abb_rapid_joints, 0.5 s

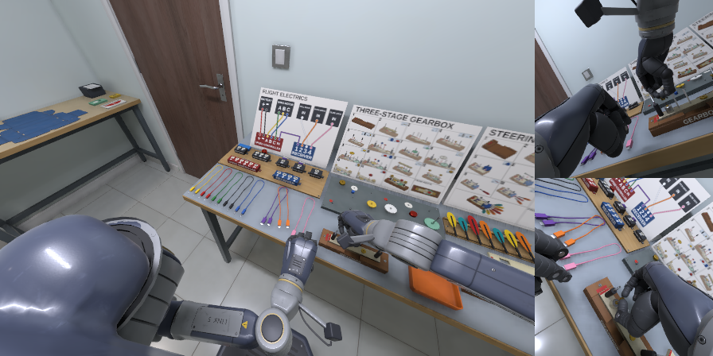R joints 43 85 -102 116 47 -55 59, 444 -61 59, 2 4 -100, 87 48 4, 0, tips 18 35 106, 19 54 108, 6 44 66, -10 42 59, -21 41 53. L joints -75 -18 3 117 -82 -73 86, 373 18 70, 76 -7 -65, -65 -9 -75, 0, tips 21 -44 80, 18 -48 125, 6 -43 74, -10 -40 66, -22 -38 60. Torso joints 506. Base. Camera 106 34 570, 64 31 -70, 43 -90 0
T_ROB_R: MoveAbsJ [43.2,84.7,-102.4,116.2,47.4,-55.2,58.5], vmax, fine, tool0;
T_ROB_R: g_MoveTo 0.0;
T_ROB_R: Set_thumb [17.6,34.8,106.1];
T_ROB_R: Set_index [18.7,54.4,108.3];
T_ROB_R: Set_middle [6.5,43.9,66.0];
T_ROB_R: Set_ring [-9.8,41.6,59.0];
T_ROB_R: Set_little [-21.3,41.1,53.2];
T_ROB_L: MoveAbsJ [-74.5,-17.6,3.0,117.1,-82.4,-72.6,85.8], vmax, fine, tool0;
T_ROB_L: g_MoveTo 0.0;
T_ROB_L: Set_thumb [20.8,-43.9,80.3];
T_ROB_L: Set_index [17.6,-48.3,124.6];
T_ROB_L: Set_middle [6.2,-43.1,74.2];
T_ROB_L: Set_ring [-9.9,-40.4,66.2];
T_ROB_L: Set_little [-22.3,-38.3,60.1];
Set_torso [506.2];
Set_base [0.0,0.0,0.0];

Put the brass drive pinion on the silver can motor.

T_ROB_R: MoveAbsJ [43.3,83.7,-103.3,116.1,46.0,-54.9,58.7], vmax, fine, tool0;
T_ROB_R: g_MoveTo 0.5;
T_ROB_R: Set_thumb [18.1,38.0,104.3];
T_ROB_R: Set_index [18.9,51.4,106.5];
T_ROB_R: Set_middle [6.4,44.0,66.3];
T_ROB_R: Set_ring [-9.9,41.6,59.1];
T_ROB_R: Set_little [-20.8,41.2,53.2];
T_ROB_L: Set_thumb [21.4,-44.4,80.9];
T_ROB_L: Set_index [16.9,-49.2,125.1];
T_ROB_L: Set_middle [6.1,-42.8,74.8];
T_ROB_L: Set_ring [-9.9,-40.6,66.1];
T_ROB_L: Set_little [-22.4,-38.6,60.6];
